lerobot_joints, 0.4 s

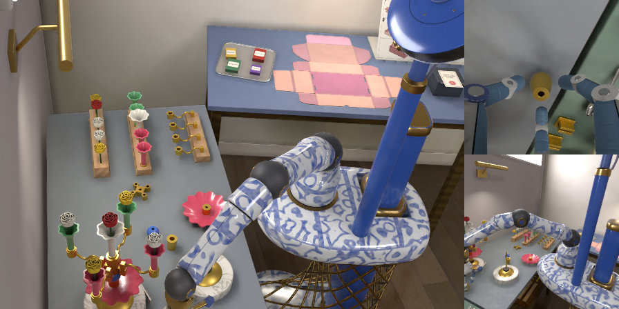R joints -52 63 -9 61 9 57 -47, 463 450 46, 0 0 -100, -1 100 0, 50, tips 0 -33 147, 29 17 147, -29 17 147. Torso joints 582. Base. Camera 499 1289 1489, -10 -73 -68, -99 5 10
{"j1.pos": -52.4, "j2.pos": 62.5, "j3.pos": -8.6, "j4.pos": 61.4, "j5.pos": 9.0, "j6.pos": 56.8, "j7.pos": -46.9, "grip.pos": 35, "thumb_x.pos": 0.0, "thumb_y.pos": -33.2, "thumb_z.pos": 146.6, "index_x.pos": 28.7, "index_y.pos": 16.7, "index_z.pos": 146.6, "middle_x.pos": -28.8, "middle_y.pos": 16.8, "middle_z.pos": 146.8, "t1.pos": 581.6, "forward.pos": 0.0, "left.pos": 0.0, "turn_left.pos": 0.0}

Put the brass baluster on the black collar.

{"j1.pos": -52.3, "j2.pos": 64.0, "j3.pos": -8.3, "j4.pos": 61.4, "j5.pos": 8.9, "j6.pos": 55.1, "j7.pos": -46.9, "grip.pos": 35, "thumb_x.pos": 0.0, "thumb_y.pos": -33.2, "thumb_z.pos": 146.6, "index_x.pos": 28.1, "index_y.pos": 16.3, "index_z.pos": 146.4, "middle_x.pos": -28.9, "middle_y.pos": 16.9, "middle_z.pos": 146.8, "t1.pos": 581.7, "forward.pos": 0.0, "left.pos": 0.1, "turn_left.pos": 0.0}
